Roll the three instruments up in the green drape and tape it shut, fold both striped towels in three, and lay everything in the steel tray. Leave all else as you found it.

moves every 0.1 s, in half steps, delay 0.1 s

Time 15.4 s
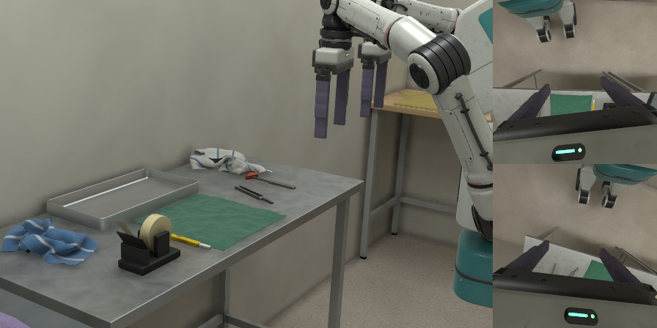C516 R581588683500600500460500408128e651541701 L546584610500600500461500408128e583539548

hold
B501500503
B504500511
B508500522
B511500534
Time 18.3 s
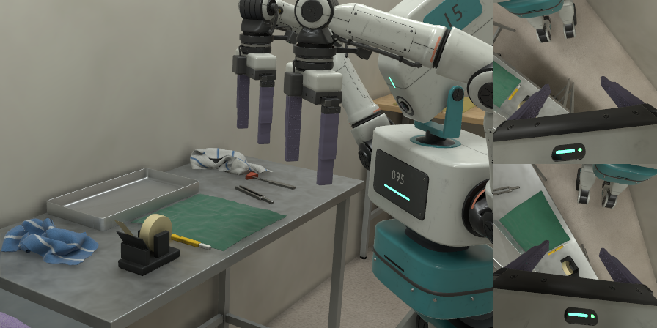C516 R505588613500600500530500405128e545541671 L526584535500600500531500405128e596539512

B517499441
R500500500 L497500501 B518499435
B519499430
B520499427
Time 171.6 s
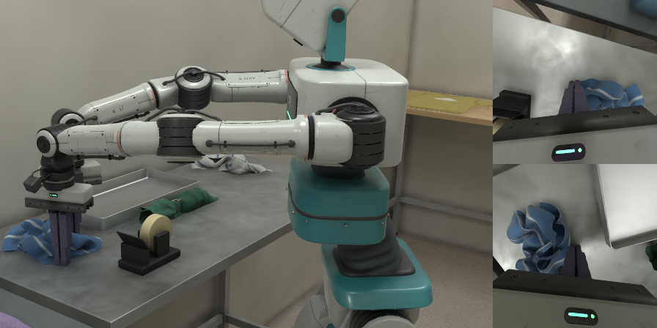C516 R406655620502600497586500551002e470572655 L408655587500600504402499519002e473576550

R502470508500516502500 L504470492500490500500
R502460510500520502500 L506460488500488500500
R504452516500524504500 L504452484500488502500
R504446518498526504500 L503446480500490506500
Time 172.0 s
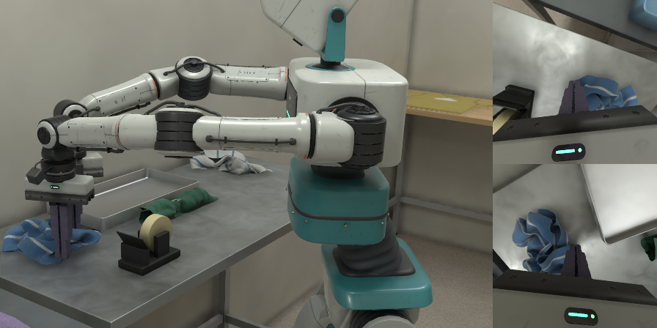C516 R406650621500600497592501540002e469566660 L408649586499600504401499511002e472571545

R503442520498526506500 L501442478500492506500
R505440520498524506500 L501440478500492506500
R505440520498524506500 L500440482500492506500
R506438516500522506500e517446524 L502438486502492506500
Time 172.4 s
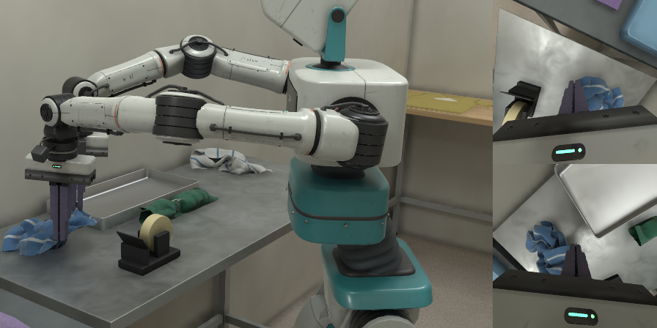C516 R407637626494600496597507521002e471554670 L409637581494600503400494504002e473562536

R506430512500516510500e521440523 L504430490502494510500
R504422508498510514500 L506422492500496516500
R504418504498506516500 L506418494500496518500
R506416502498506518500 L504416496500496518500
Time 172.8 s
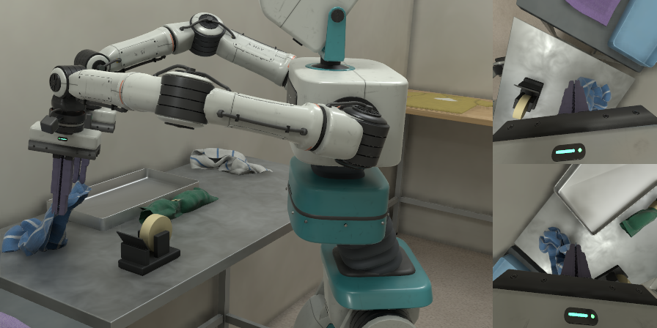C516 R408621628485599496599515508002e476541677 L410621579485599503401485500002e477553528

R506416500500506518500 L506416494500498516500
R508414500500504516500 L506416494500498516500
R508414500498502516500 L506416496500498518500e528450481
R508416500498502518500 L508416496500498518500
